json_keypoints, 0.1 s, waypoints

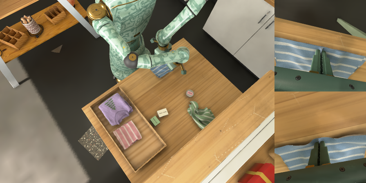R 527 19 15, -17 0 -99, 0 -100 0, 2. L 436 20 16, 17 1 -99, 0 100 1, 2. Base. Camera 813 -491 1011, -28 20 -94, 61 79 -1
{"right": {"points": [546.7, 19.1, 133.5, 526.8, 30.3, 15.2, 526.8, 8.2, 15.2]}, "left": {"points": [415.5, 19.0, 134.1, 436.1, 31.0, 16.0, 436.2, 8.6, 15.8]}, "base": [0.0, 0.0, 0.000]}

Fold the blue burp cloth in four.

{"right": {"points": [547.4, 18.8, 130.9, 526.8, 29.0, 12.7, 526.7, 8.1, 12.7]}, "left": {"points": [415.9, 20.3, 130.6, 436.8, 31.0, 12.4, 436.9, 10.2, 12.4]}, "base": [0.3, -0.1, 0.000]}
